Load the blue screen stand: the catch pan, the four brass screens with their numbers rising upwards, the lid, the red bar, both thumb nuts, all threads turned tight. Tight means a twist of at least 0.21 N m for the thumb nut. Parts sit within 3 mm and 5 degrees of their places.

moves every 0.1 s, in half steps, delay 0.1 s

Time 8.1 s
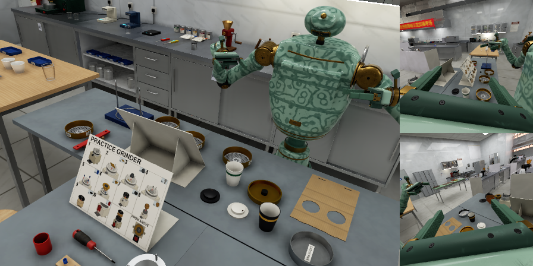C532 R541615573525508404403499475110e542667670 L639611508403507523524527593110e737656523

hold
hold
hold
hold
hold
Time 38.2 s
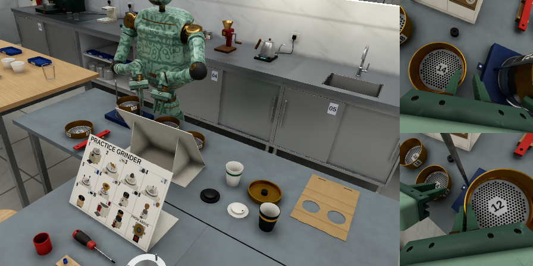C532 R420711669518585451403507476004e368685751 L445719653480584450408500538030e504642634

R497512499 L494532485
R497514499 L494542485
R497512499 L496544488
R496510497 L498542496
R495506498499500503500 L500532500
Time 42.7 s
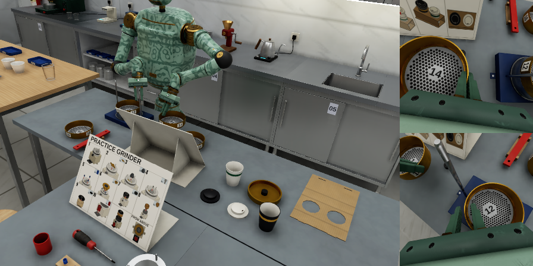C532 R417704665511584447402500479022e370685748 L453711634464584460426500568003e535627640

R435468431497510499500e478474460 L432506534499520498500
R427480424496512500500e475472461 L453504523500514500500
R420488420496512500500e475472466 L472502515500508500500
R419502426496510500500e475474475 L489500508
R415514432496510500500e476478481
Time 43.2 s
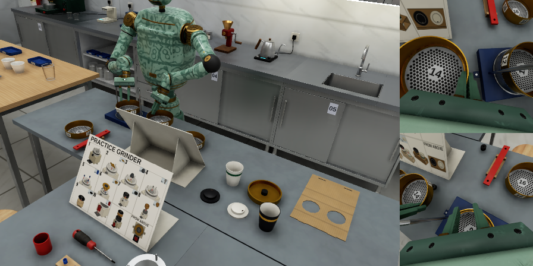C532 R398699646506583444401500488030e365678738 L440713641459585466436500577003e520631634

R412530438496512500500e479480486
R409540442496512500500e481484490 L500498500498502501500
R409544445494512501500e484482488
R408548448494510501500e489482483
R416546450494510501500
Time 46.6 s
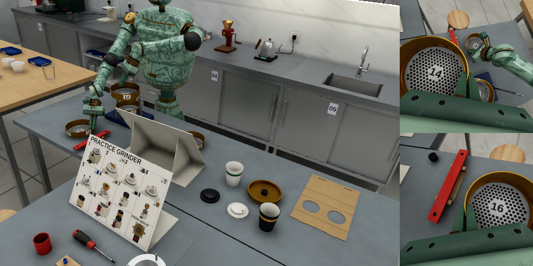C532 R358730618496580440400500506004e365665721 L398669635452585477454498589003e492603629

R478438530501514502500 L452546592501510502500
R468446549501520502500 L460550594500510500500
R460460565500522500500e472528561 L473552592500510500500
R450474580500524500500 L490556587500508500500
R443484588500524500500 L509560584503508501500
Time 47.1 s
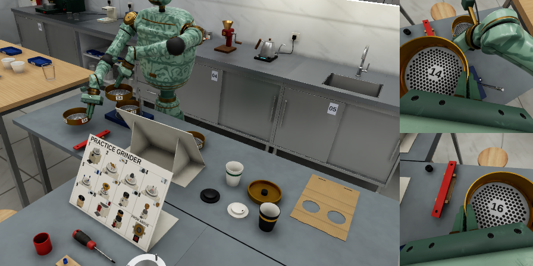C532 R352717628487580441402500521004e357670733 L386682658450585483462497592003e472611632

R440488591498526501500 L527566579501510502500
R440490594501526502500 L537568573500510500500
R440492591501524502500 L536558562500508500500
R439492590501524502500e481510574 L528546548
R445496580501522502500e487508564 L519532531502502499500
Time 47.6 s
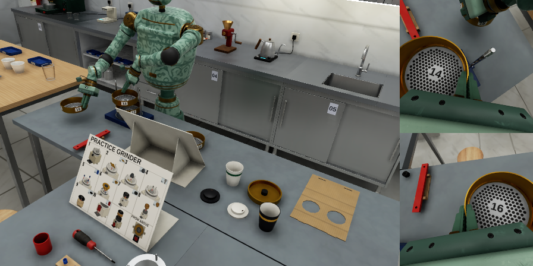C532 R337713651474579445409500542004e349675753 L392699678448584488470495595003e466626635

R454498566501518502500e490502553 L510518515
R469498544500512500500 L503506505
R481498528500508500500 L501502502
R492498514
hold
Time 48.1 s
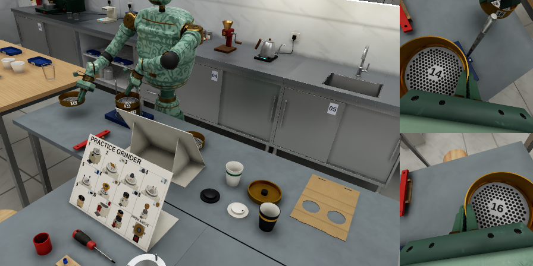C532 R326712666467579449416500555004e347676766 L394704682448585489471494595003e466631636

L503498501498502501500
hold
R501498502501500502500
hold
L502502499497500499500
R501498502501500502500 L502506499
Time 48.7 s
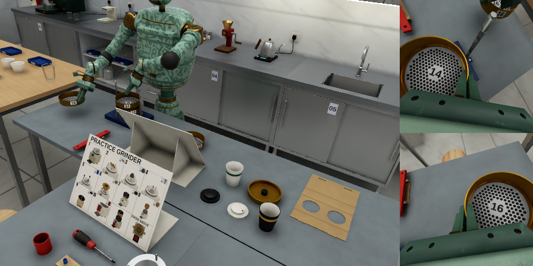C532 R326713666466579449417500555004e347676766 L394704682447584490471494596003e466631636

L502510499497500499500
L501510497
L503506496497500499500
L503504496
L503504496496498500500
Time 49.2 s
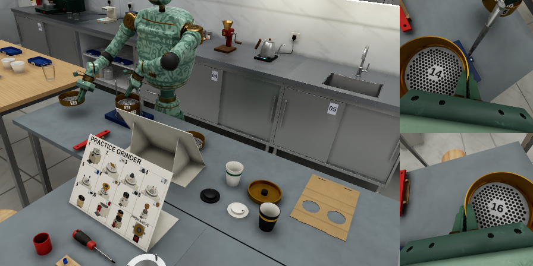C532 R326713666466579450417499555004e347676766 L394706682448585489471495596003e466632636

L501506497495498498500
L501508502492500498500
L501510502492500498500
L501508502492500498500
L501506502
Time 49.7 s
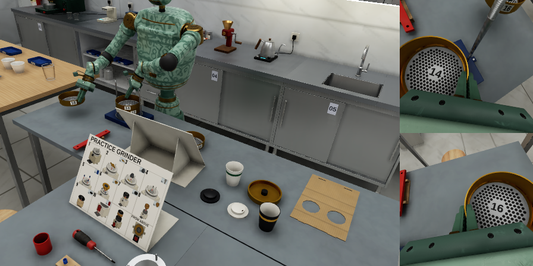C532 R326713666466579450417500555004e347676766 L394709681449585484471500596003e464634638

hold
L501500502497500499500
hold
hold
R503490494501498502500 L502500499500500500519
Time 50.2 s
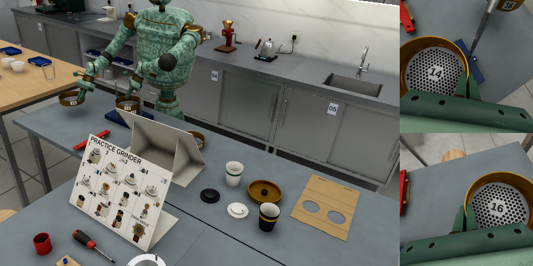C532 R326713666466579450417500555004e347676766 L394710682450585482471503596003e462634639

R508482485501496502500 L502498499
R515468469500492500500 L500494500
R519454456500488500500 L500490500
R527440440500484500500 L501480502
R531430431500482500500 L504472498
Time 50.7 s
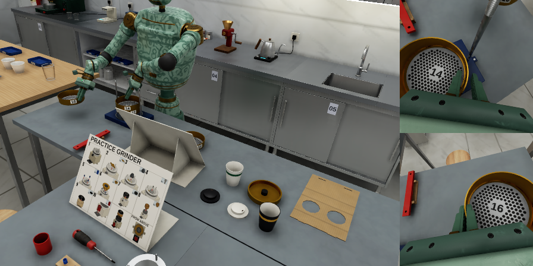C532 R329707660469580448414500550004e346674760 L394709681450585482471503596022e463634638

R535424426500480500500 L504460486
R537428430500480500500 L507450471501496502500
R548436442498480501500e511480437 L511442453501494502500
R562450459498480501500 L515440435500490500500
R579468482500480500500 L519436422498488501500
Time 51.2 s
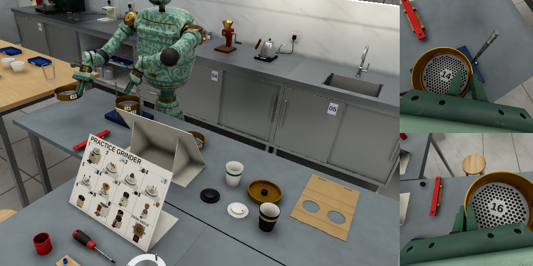C532 R338690642480580443406501535004e346668742 L396698676450584482469502595022e467625634

R592484502500480500500 L521434413498488501500
R603496517500480500500 L520434407500488500500
R606502524499480498500 L520434407501488502500
R610504527499480498500e531526506 L520434407499486503500
R611506529500480500500e536528503 L522434406498486501500
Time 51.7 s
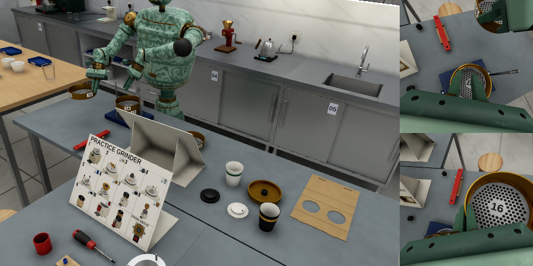C532 R362686642491580440402502517004e351670739 L401681653451584476459502591022e485609629

R610504527500480500500 L524436410500488500500
R610504527502480499500 L526440413500488500500
R610504527502480499500 L538452423498486501500
R608506528500480500500e539520497 L552468433498486501500
R605508534499480498500e540522503 L574488448500488500500
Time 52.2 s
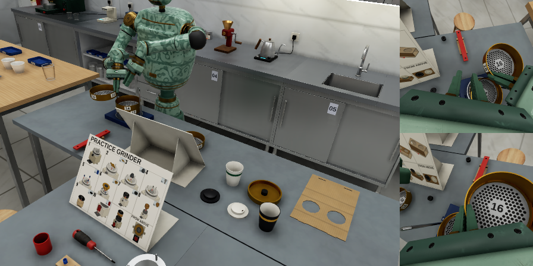C532 R394688650503580440400503498004e362677739 L409665628454583469447502585022e505600630

R598512542501480497500e535522510 L590504460500488500500
R582520551502480499500e523522522 L602518470498486501500
R565526558500482500500e514522534 L607524476498486501500
R547528557500484500500 L608526478498488501500
R531526549500488500500 L608524478500488500500
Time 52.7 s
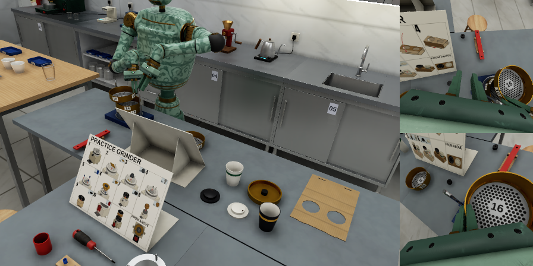C532 R415692660514580441402504482004e368682743 L432667619457583465438501579022e526605635

R517520532501492502500 L607526476500486500500
R510512518 L607526476500486500500
R501506506 L607532479500486500500
R499502503 L602538483498488501500
L591548492498488501500
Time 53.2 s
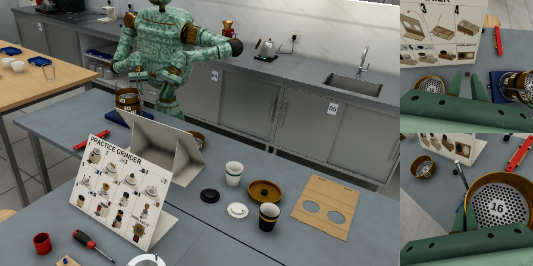C532 R420697668518580443403504476004e367684749 L463675612461582459429501570022e555615655

L581560499500486500500
L565564503500488500500
L549560507500490500500
L532544508
L517526507500496500500
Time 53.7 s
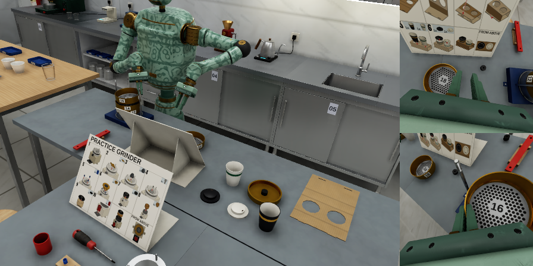C532 R420697668518580443403504476004e367684749 L480689612464582456423500563022e562618664

L509512504
hold
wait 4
L498498501
hold
hold
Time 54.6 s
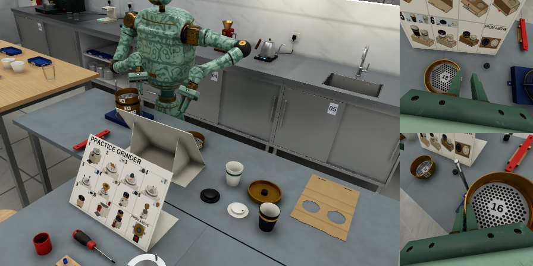C532 R420697668518580443403504476004e367684749 L482693613465582455422500562022e562619665

L500498500
R500498500498500501500
R500500500
R501504502
R501506502499500498500
R498508501
R497508499
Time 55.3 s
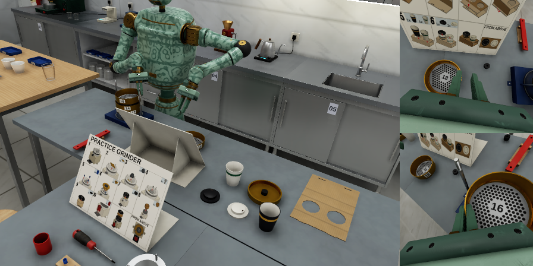C532 R420698668519579442403505476004e366684750 L482693613465582455422500562022e562619665

R495506498498500501500
R496506500
R496506500499500503500
R500506500498500505500
R502508499498500508500
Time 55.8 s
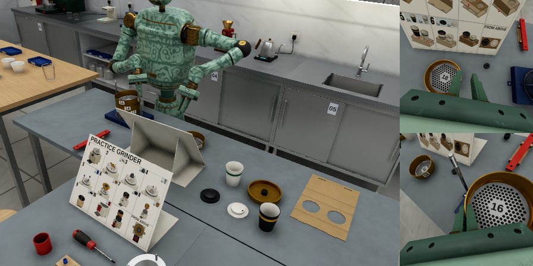C532 R419701668518579442403504476004e366684751 L482693613465582455422500562022e562619665

R503510501498500508500
R501508502497500506500
R501506502498500505500
hold
hold
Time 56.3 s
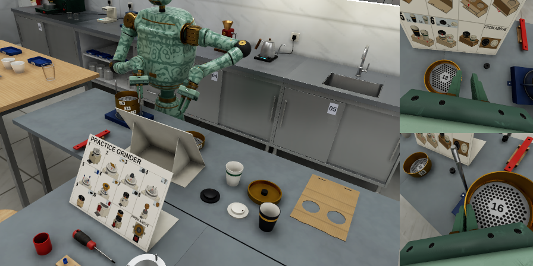C532 R419703668514579441403499476004e367684751 L482693613465582455422500562022e562619665

R500500500499500498518 L500510500500496500500
L501522497500494500500
R500496500 L501538488500488500500
R498490501e507504501 L498550476500482500500
R500480500 L496548454500478500500
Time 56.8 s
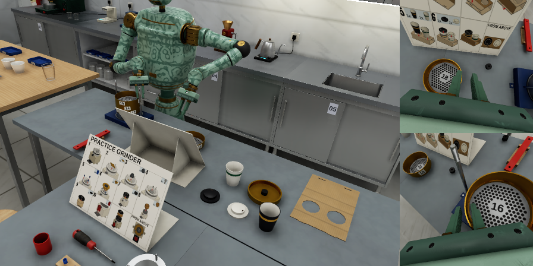C532 R419702668514579441403499476022e367685751 L482699611468582453418500557022e558619659

R499470503 L493536436500474500500
R497454506501502502500 L494516426500474500500e458508457
R491444509503504501500 L497496427500478500500e467506468
R486442517504506500500 L500486441500484500500
R483450523504506500500 L498484458497490499500
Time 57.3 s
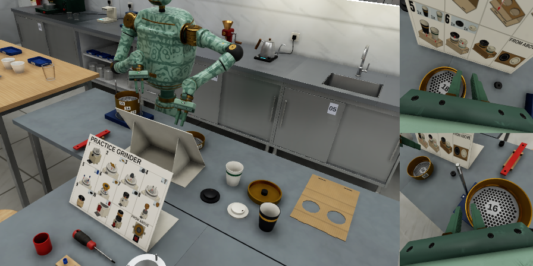C532 R418693669513580441403499477022e369684748 L481705596477582448408500540022e549620649

R481462524504504500500 L500490479499494498500
R482476521504504500500
R489488513
hold
hold
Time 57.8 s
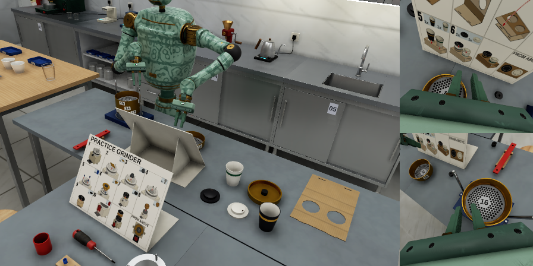C532 R414685674511582443402500481022e370684747 L481703590480582446406501535022e547619647

hold
hold
hold
L501500502
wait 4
Le506512506
Le511522512
hold
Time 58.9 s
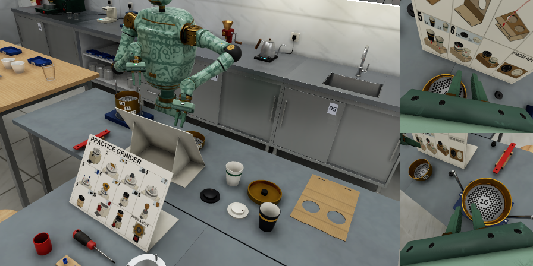C532 R414685674511582443402500481022e370684747 L481703590480582446406501535022e548622648

Le507514508
Le507518510
Le507518510
L502498499e507516510
Le508518511
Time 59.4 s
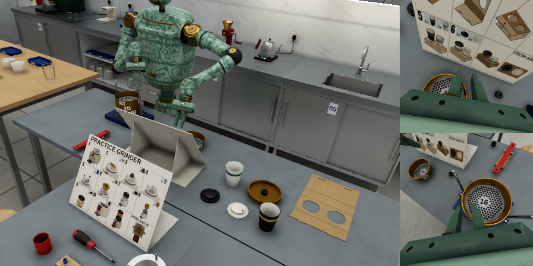C532 R414685674511582443402500481022e370684747 L481703590480582446406501535022e549625650

L500498500
Le505518509
Le503524510
Le505528513
L499496498498500501500e505524513
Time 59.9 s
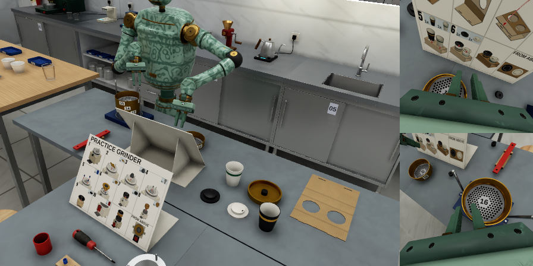C532 R414685674511582443402500481022e370684747 L481703590480582447406501535022e550630653

Le503528514
Le501534515
Le502536517
L498498501e500542521
Le497548524
